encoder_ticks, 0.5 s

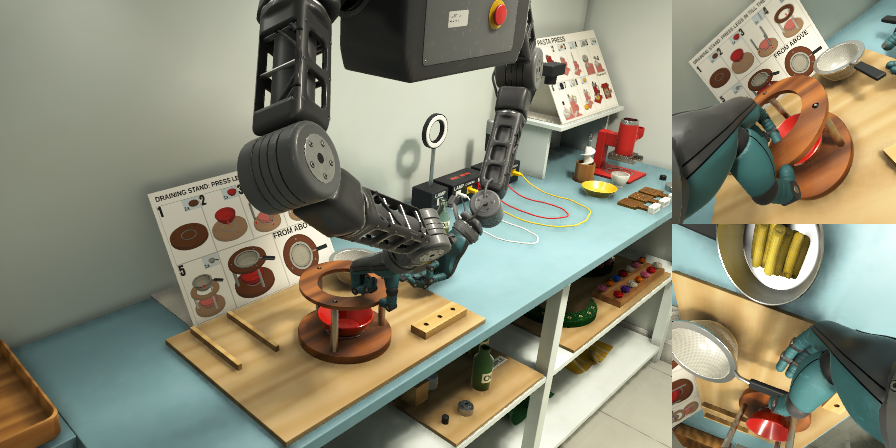R joints 19 49 -118 93 -93 -28 -63, 93 -110 863, 31 95 -9, -3 -8 -100, 32, tips 15 23 124, 24 70 125, 6 70 125, -10 40 66. L joints -42 38 -66 108 -75 -67 106, -2 116 905, 7 1 -100, -100 -3 -7, 17, tips 17 -24 106, 18 -69 108, 6 -44 63, -10 -43 56. Torso joints 700. Base. Camera -708 892 1538, 66 -63 -41, -69 -73 2
2260,2606,704,3106,990,1726,1333,32,15,23,124,24,70,125,6,70,125,-10,40,66,1568,2475,1293,3275,1197,1286,3254,17,17,-24,106,18,-69,108,6,-44,63,-10,-43,56,700,0,0,2048

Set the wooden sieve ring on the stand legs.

2260,2606,704,3106,990,1726,1332,32,15,23,124,24,70,125,6,70,125,-10,40,66,1568,2475,1292,3274,1195,1286,3255,34,16,-12,110,16,-82,110,6,-44,68,-10,-42,59,700,0,0,2048
